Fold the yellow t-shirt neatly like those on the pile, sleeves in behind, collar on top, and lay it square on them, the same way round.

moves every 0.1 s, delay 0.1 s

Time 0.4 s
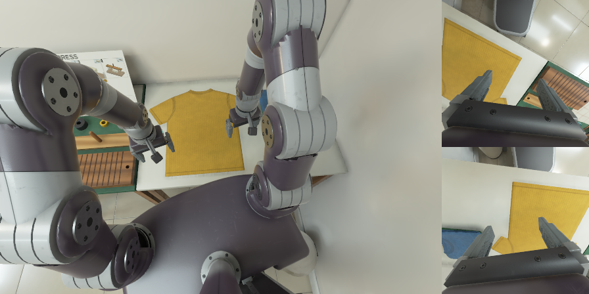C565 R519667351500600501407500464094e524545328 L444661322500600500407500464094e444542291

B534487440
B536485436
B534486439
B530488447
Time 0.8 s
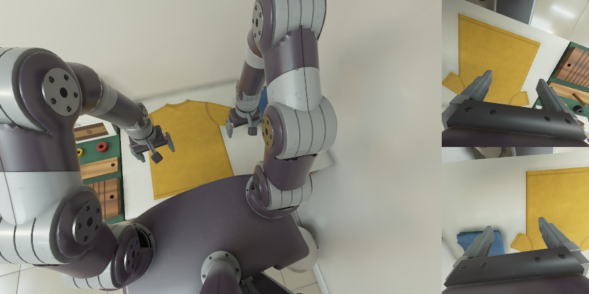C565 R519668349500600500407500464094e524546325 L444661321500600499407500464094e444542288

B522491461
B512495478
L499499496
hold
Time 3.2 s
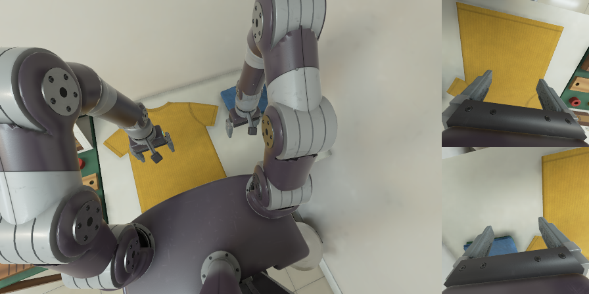C565 R519668350500600500407500464094e523546326 L444661321500600499407500464094e444542289

R500497498 L500497498
R500490498e500491500 L500489498e500491499
R500481499e500482501 L500481499e500482500
R500476499e500478501 L500477499e500478501
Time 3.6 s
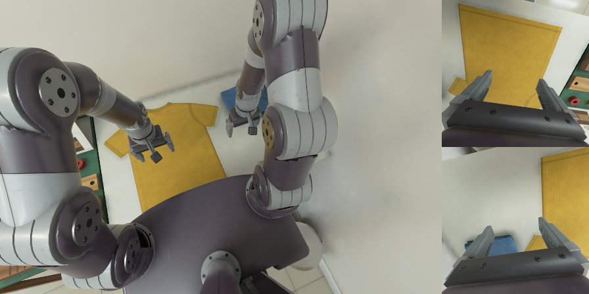C565 R519667350500600500407500464094e523545325 L444660321500600499407500464094e444542288

R500477499e500478500 L500478499e500478500
R500480499e500481502 L500480499e500480502
R500487499e499487503 L500487499e500486503
hold
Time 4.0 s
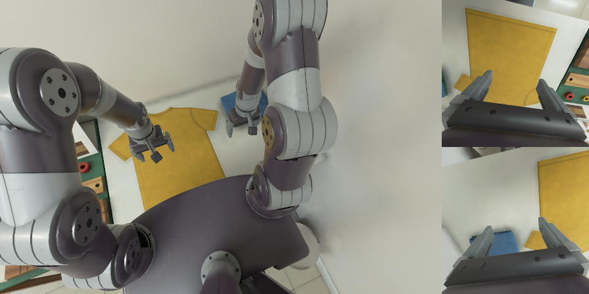C565 R519668350500600501407500464094e523545326 L444661321500600499407500464094e444542289

hold
hold
hold
hold
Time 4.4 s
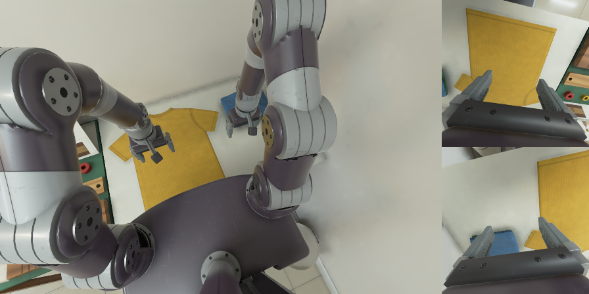C565 R519668350500600500407500464094e523545326 L444661321500600499407500464094e444542289

R496503495 L495500501
R491506490500500500496 L489500504501500500496
R487509486 L484501507
R484511483500500500496 L480502509501500501497
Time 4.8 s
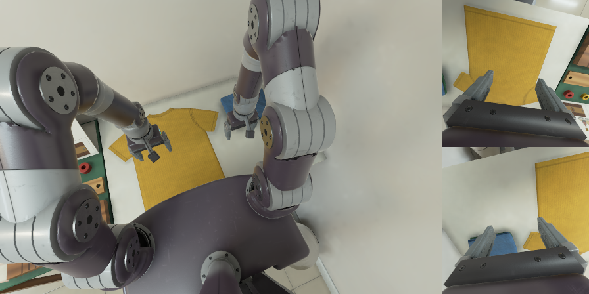C565 R515671346500600500406500465086e520547326 L439662324500600500407500464087e441543290

R481514480 L477503510502500501500
R478515478500500500495 L475504511502500501496
R475516475e474514496 L473506512502500501500e492504506
R472517473500500500495 L471507513502500501496e484510510
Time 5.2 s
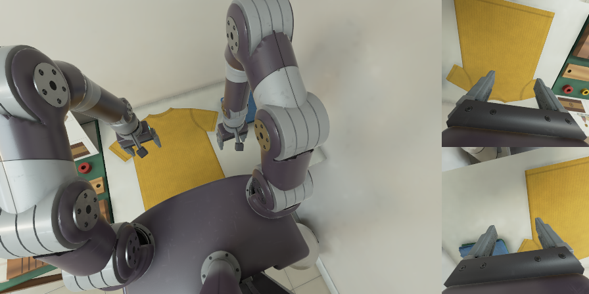C565 R506677338500600500406500465081e511551327 L430663329499600502407500464083e436545293

R469519471 L469509515503500501500
R468518471501500500495 L468511515503500502496
R466518471 L467513515503500502500
R464517470500499501494 L468514516503500502495
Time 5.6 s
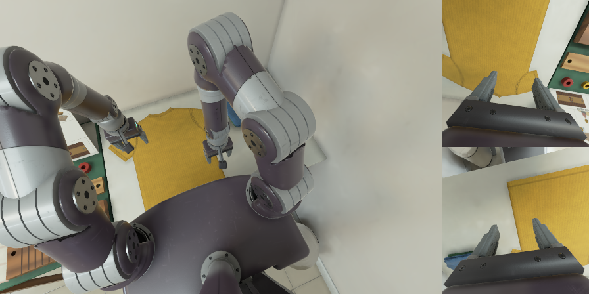C565 R493686325501600501406501465071e495559322 L416668335498600505407500464075e428551298

R462517470 L468515516503500502500
R461516471500500501495 L469516516503500502495
R460515471 L469518515503500501500
R460513471500500501496 L470518515503500501496
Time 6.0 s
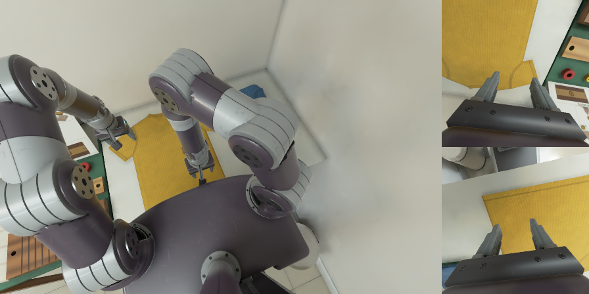C565 R476693312501600501407501464060e479567310 L403676343497600509407501464065e419559303

R459512472 L472518514503500502500
R459511472499500500497 L474519513503500502495
R458509474 L476519513503500502500
R458508475500500501497 L477520512503500502496
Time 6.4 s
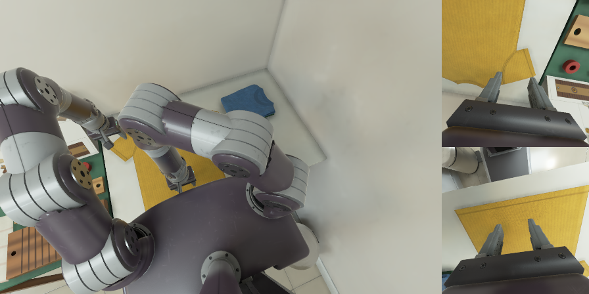C565 R459699300501600500407501464053e467573298 L391685349496599513407500464056e412569307

R459507477 L479521511503500502500
R462506478501500501497 L482522510503500502496
R466505479 L484522509503500502500
R469505481 L486521508503500501500
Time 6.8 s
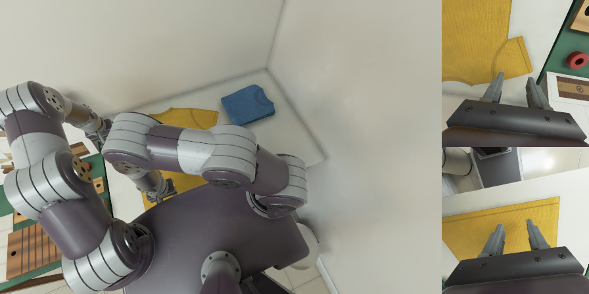C565 R443702291501600501407501464047e462578288 L383695354494599516407500464048e407580310

R472504483 L489519507503500501500
R476503486499499501497 L491516506502500501496
R481501489 L492513505
R487501491500500500500 L495509504501500501500
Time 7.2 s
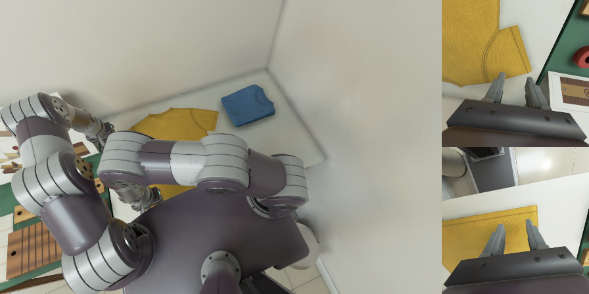C565 R433704286501600500407501464044e459582284 L378702356494598518407501464044e404589311

R502499500 L501498500500500500500
hold
hold
R500499499
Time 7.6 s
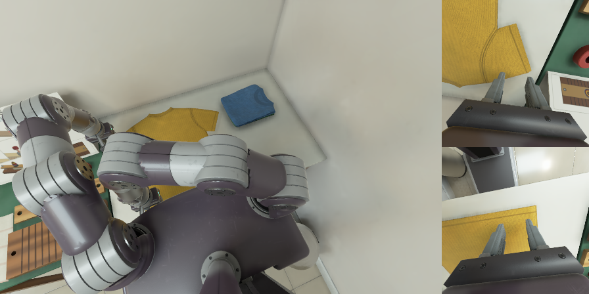C565 R433704286501600500407501464044e459582284 L378702356494598518407501464044e403589311

hold
R501499500
R505499501 L502498500
R509498504500501500500 L502497500
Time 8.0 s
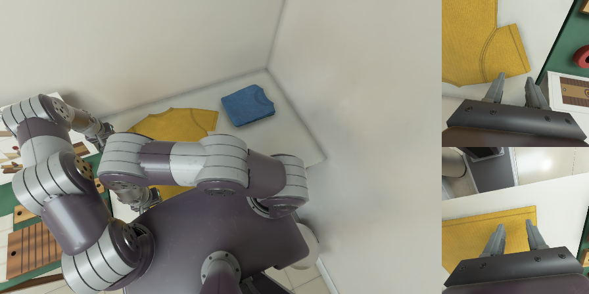C565 R433704286501600500407501464044e459582284 L378702356494598518407501464044e404589311

R512498507500502500500 L501496499500501501500
R514498509500502500500 L501496498500502501500
R517498510500502500500 L501496498500502500500
R519497512500503500500 L501495498
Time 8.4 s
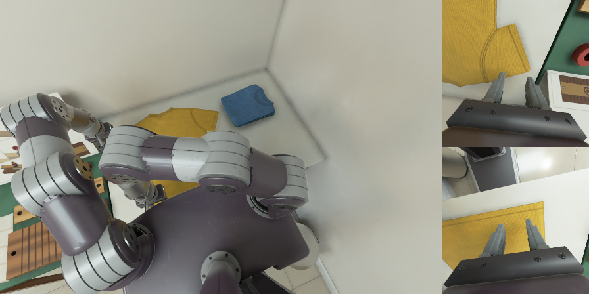C565 R439703290501600500406501467044e460580287 L378701356494598518406500466044e403587310

R520497514500503500500 L501495498499502500500
R522497516500503500500 L502495497
R524496519500504500500 L502494497499502500500
R526496521500504500500 L502494496500503500500
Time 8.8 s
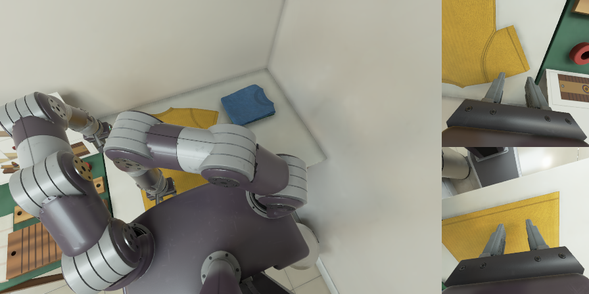C565 R448702297500600500404500471044e463577294 L378699355494598517405500468044e404586310

R527496522500504500500 L502495496500503500500
R527495524501504500500 L503496495499503500500
R528495526501505500500 L507495492498505500500
R530494528501507500500 L512495488497508500500
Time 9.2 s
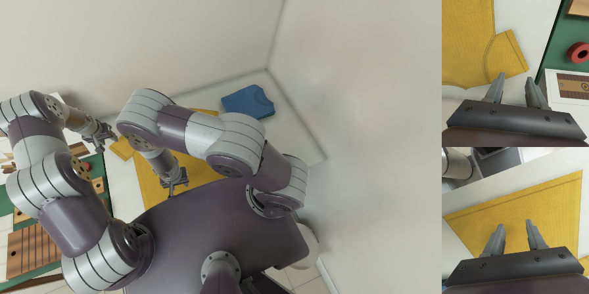C565 R459701308500600500402500478044e469574304 L379697352495599516403500474044e404583309

R532494532502508500500 L520495483497509500500
R533493535503509500500 L526495480497509500500
R533493537503509500500 L532496477497509500500
R533493538503509500500 L534497476497509499500
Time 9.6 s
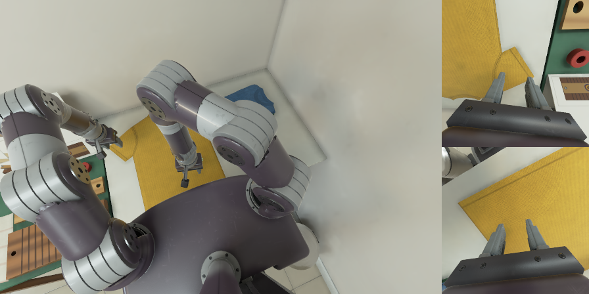C565 R473698323499600502400500491044e477571318 L389696344497599513401499487044e408577307

R529493538503509500500 L536498477496510499500
R525494538503509499500e522496528 L536499478496510500500
R519496537503509499500 L537499481497510500500
R513496535503510500500 L537500484497511500500
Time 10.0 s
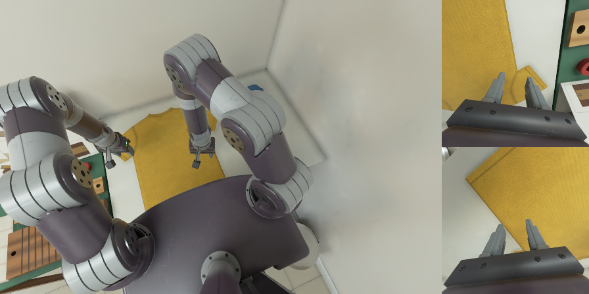C565 R483695339500600506400500504044e488569331 L404695335499600508400499502044e415572307

R508497534504510500500 L538501486497511500500
R505497534504510499500 L540501487498510500500
R504498534503510499500 L542501488498510499500
R502498534503510499500 L542501490498510499500
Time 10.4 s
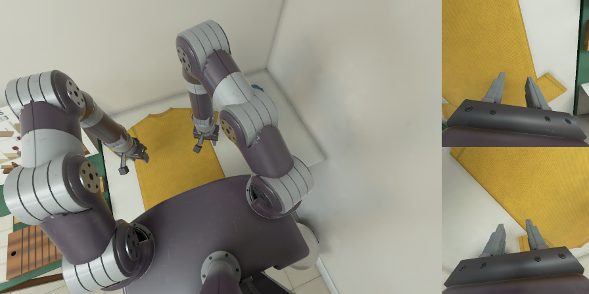C565 R486694354501600510402499519044e492569339 L420696329499600505402499518044e425570309

R500497533503509498500e530520470 L541502492498509500500
R497497532503508498500 L539503494498508500500
R497496529501508498500 L538503493498508500500
R494495529501508499500e504505506 L535500496499507500500e529500511
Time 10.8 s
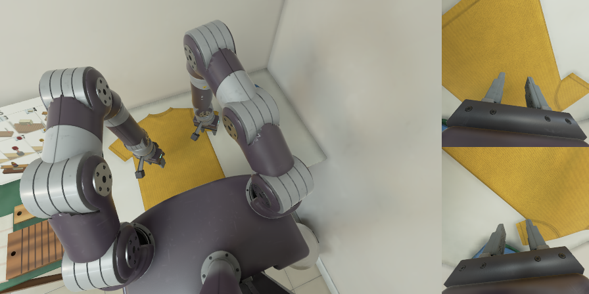C565 R485693368505599514405500531044e494570341 L437697325500600503405499531044e438570313

R494498524501506500500e502508504 L532502497498506500500e527501511
R495498521502505500500e501507503 L528501498499505500500e525501507
R495498516502504500500e500506502 L523500498499504500500
R495498512502503500500e499506502 L519500499499504500500
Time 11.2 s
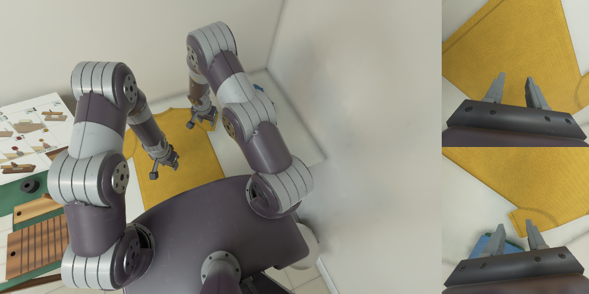C565 R483692377506599515408500539044e494573343 L449698323499600501408499538044e449570315

R497499507501502500500e500504501 L511500500
Re516520474
Re516519474 L500499500
Re515518474
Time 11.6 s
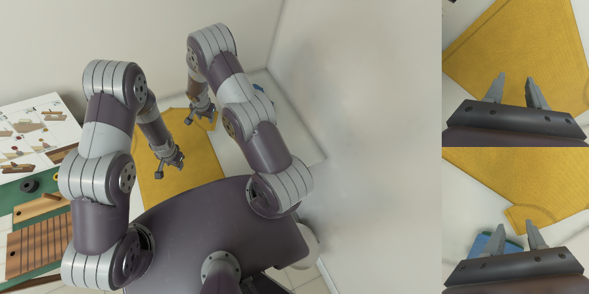C565 R482692379506599516408499540044e494573343 L452698323499600500408499540044e451570316

Re515518474
Re515518474
R501499498e516518474
R501498497e510510483 L500499499
Re509507485
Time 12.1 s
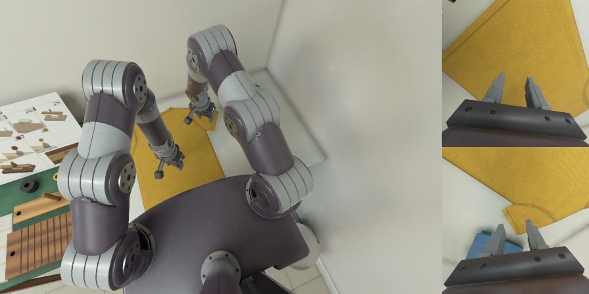C565 R482692380506598517408499540044e496575340 L452698323499600500408500540044e451571316

Re504505493
Re500502500 L500499498
Re500501501
hold
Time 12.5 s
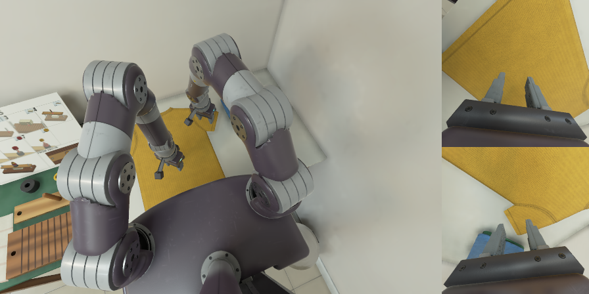C565 R482692379506598516408499540044e497576339 L451698323499600500408499540044e451571316

R501500498
hold
B501499502
B502498504
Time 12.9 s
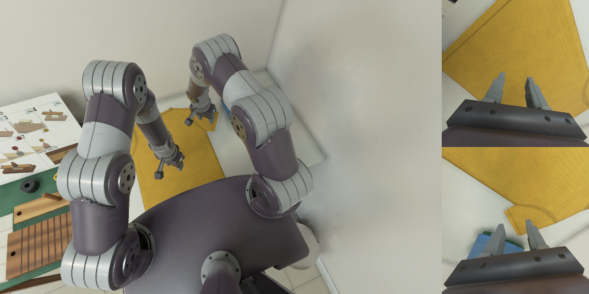C565 R483692379506598516408499540044e497576339 L452698323499600500408499540044e451571316

B504498507
B505497510
B506495513
B507495514
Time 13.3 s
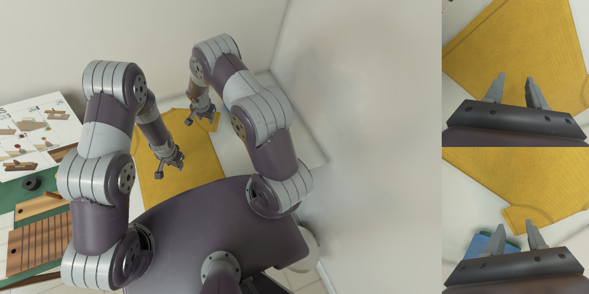C565 R483692379506598516408499540044e497576339 L452698323499600500408500540044e451571316

B508495515
B508494516
B508494516
B508495516
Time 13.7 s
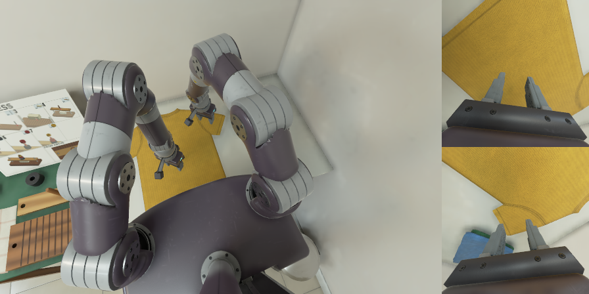C565 R483692379506598516408499540044e497576339 L451698323499600500408499540044e451571316

B508495514
B507495513
B505496510
B503498507
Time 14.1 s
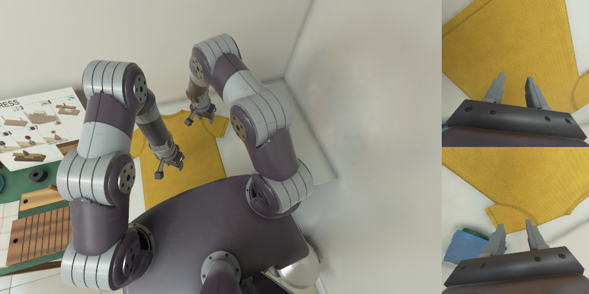C565 R483692379506599516408499540044e497576338 L452698323499600500408499540044e451571315

B502499504
hold
hold
hold
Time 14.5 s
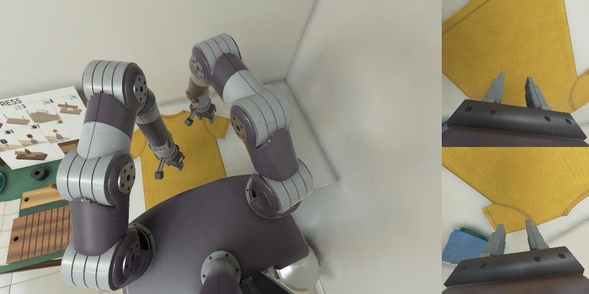C565 R483692379506598516408499540044e497576339 L451698323499600500408499540044e451571316

hold
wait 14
B498501499
B490505495
B477511487
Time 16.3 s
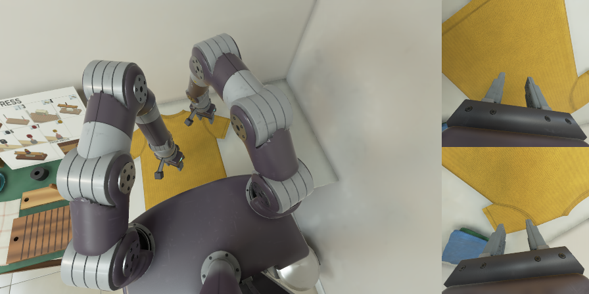C565 R483693378506599516408499540044e496576338 L452698322499600499408500540044e451571315

B464518480
B455523475
B451524474
B453523475
